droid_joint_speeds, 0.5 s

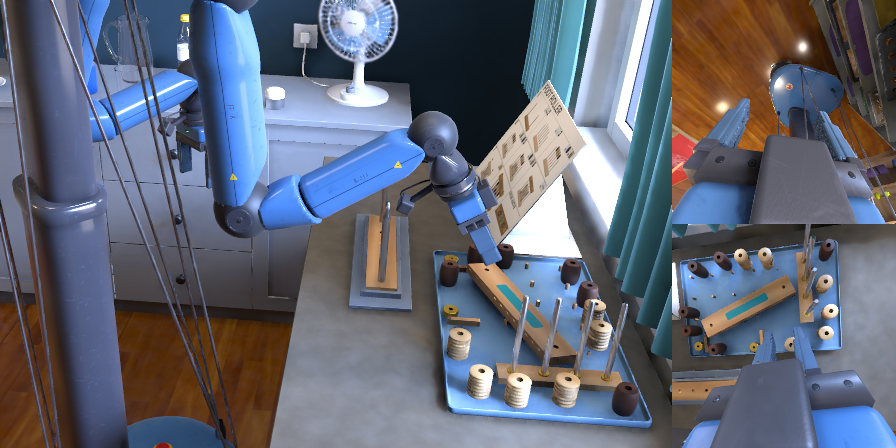R joints 42 -3 126 4 -94 -5, 401 -483 214, 41 -28 -87, -58 -82 -1, 28. L joints 6 -29 132 0 -103 0, 257 233 106, 0 0 -100, 10 -100 0, 94. Torso joints 785. Base. Camera -476 -1188 832, 55 69 -47, 80 -60 4

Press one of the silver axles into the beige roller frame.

[0.22, 0.15, -0.34, 0.02, 0.18, -0.07, 0.70, 0.00, 0.00, 0.00, 0.00, 0.00, 0.00, 0.00, 0.000, 0.000, 0.000, 0.000]
